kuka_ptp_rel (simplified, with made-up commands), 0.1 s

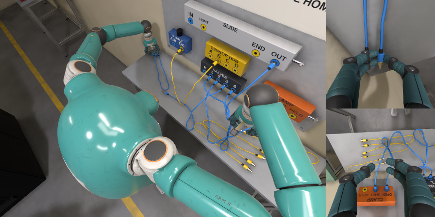R joints 95 105 -71 133 105 -84 -40, 337 -332 1054, 12 -1 -99, 0 100 -1, 24, tips 0 -21 145, 12 20 146, -12 20 146. L joints 63 66 -64 65 83 -69 -17, 538 464 790, 7 5 -100, -86 51 -4, 10, tips 0 14 144, 12 -13 146, -12 -12 146. Torso joints 474. Base. Camera 11 -368 1675, 26 44 -86, 72 -68 -13

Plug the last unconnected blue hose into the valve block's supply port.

R: PTP_REL {A1 0.05, A2 0.06, A3 0.05, A4 0.03, A5 0.04, A6 -0.03, A7 0.00}
R: GRIP(24.0)
L: PTP_REL {A1 1.06, A2 0.82, A3 -1.15, A4 0.76, A5 0.90, A6 -0.04, A7 0.31}
L: GRIP(0.0)
